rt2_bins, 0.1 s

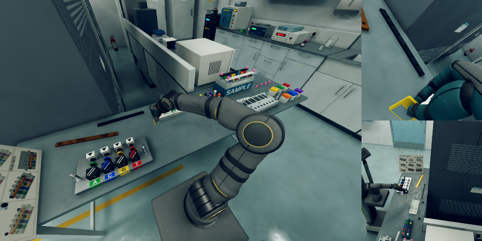R 487 32 123, 9 3 -100, 94 34 10, 0, tips 13 34 104, 14 46 105, 6 37 54. Base. Camera 11 122 584, 62 -31 -72, -45 -89 0

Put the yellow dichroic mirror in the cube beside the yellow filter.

0 119 145 128 128 126 135 255 128 128 128 128 128 128 128 128 128 128 128 128
